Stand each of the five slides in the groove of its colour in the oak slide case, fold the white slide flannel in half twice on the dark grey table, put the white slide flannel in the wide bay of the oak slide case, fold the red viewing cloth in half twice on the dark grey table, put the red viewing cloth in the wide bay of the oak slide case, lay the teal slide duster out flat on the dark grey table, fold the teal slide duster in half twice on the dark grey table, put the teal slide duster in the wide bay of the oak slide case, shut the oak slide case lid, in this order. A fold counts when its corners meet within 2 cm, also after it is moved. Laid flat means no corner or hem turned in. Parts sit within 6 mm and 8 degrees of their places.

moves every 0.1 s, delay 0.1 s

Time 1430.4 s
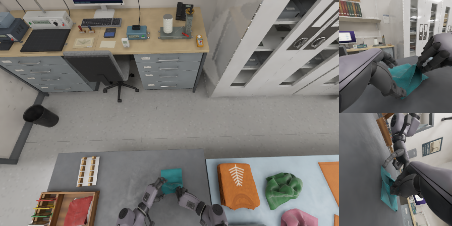C566 R513725224472575560407463504000t514539626i520546624m505550627r488543555l472540551e553633146 L490725226564572527493540409073t515497625i524409626m505409626r489460566l473463560e450636146

L500504501
L500503501
L500503500
L501503500
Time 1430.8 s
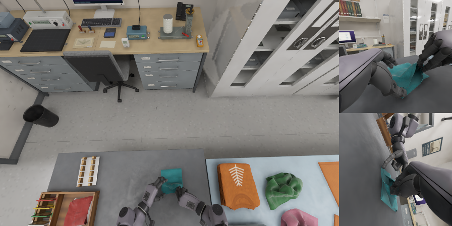C566 R513725224472575560407463504000t514539626i520546624m505550627r488543555l472540551e553633146 L490727227564572527493540409073t516497625i524409626m505409626r489460566l473463560e449637147

R500501501 L500503501
L500503503t498501499
R499500501 L499502504t497501499
R499500501 L498502505t495501499
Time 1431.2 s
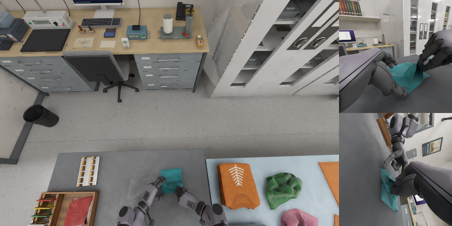C566 R513725224472575560407463504000t514539626i520546624m505550627r488543555l472540551e553633147 L489727227564572526493540408072t518497624i524409626m505409626r489460566l473463560e449637148

R499500502 L497501504
L497501504t494501500
R498500501 L498501504t494502500
L498501505t494502500
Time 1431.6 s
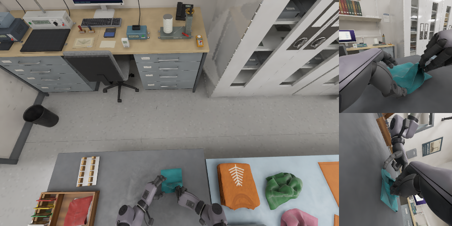C566 R512725224472575560407463504000t514539626i520546624m505550627r488543555l472540551e552633147 L489727229564572527493540408072t517496624i524409626m505409626r489460566l473463560e448638148

R498501501 L498501505t493502500
R499501502 L498501505
R499500502 L498501505
R499500501 L498501505t492501499
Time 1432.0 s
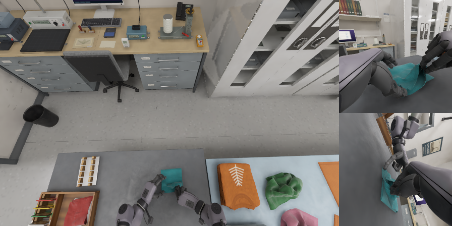C566 R512725225472575560407463504000t514539626i520546624m505550627r488543555l472540551e552634147 L488727230564572526494539408073t517497625i524409626m505409626r489460566l473463560e448638149

R499500501
L499502502t492501499
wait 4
R499500501
hold
Lt492501500
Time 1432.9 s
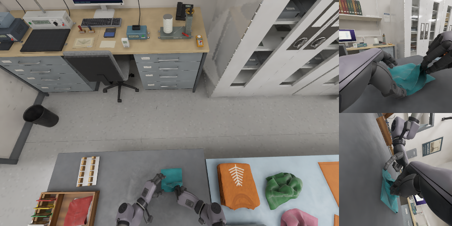C566 R511725225472575560407463504000t514539626i520547624m505550627r488543555l472540551e551634148 L488727231564572526494539408073t516497624i524409626m505409626r489460566l473463560e448638149

hold
Lt492501499
hold
R501501501501499500500
R502502501501499499500 Lt492502499
R503503501501499499500
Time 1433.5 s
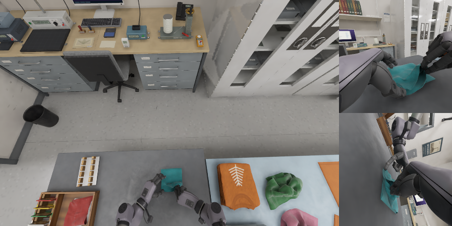C566 R511725225472575560407463503000t514539626i520547624m505550627r488543555l472540551e551634148 L488727231564572526494539408072t515496624i524409626m505409626r489460566l473463560e448638149

R502503500501500499500
R502503501501500499500
R503504501501499498500
R503504501
